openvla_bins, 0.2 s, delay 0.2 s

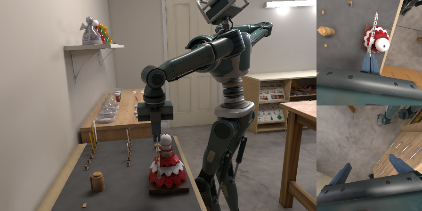R 459 -350 1657, 5 96 26, -64 23 -73, 110. L -5 107 735, 5 93 38, 100 -6 2, 1. Base. Camera 1306, -5 -96 -26

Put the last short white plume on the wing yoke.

128 128 128 128 128 128 255 128 128 128 128 128 128 32 128 128 128
